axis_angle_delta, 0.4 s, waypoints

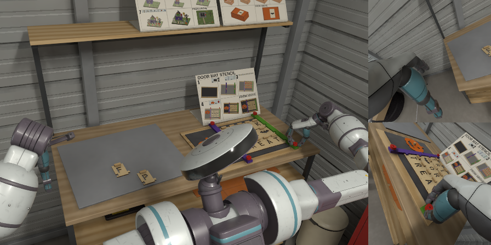R 535 -776 50, 0 0 -100, 81 58 0, 18, tips 21 37 153, 30 77 155, 6 74 154. L 455 477 303, 0 1 -100, -97 -26 0, 119, tips 21 14 152, 30 -130 154, 6 -130 154. Base. Camera -449 439 1021, 75 -40 -53, -44 -90 6

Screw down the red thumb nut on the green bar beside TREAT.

right position: 0.0 0.0 -0.2; rotation: -0.04 -0.01 -1.00 9.8; gripper: 0.0; thumb: 0.3 2.8 -1.0; index: -0.1 -1.8 -0.7; middle: 0.0 -0.7 -0.2
left position: -0.1 0.0 0.1
base: 0.0 0.0 0.0
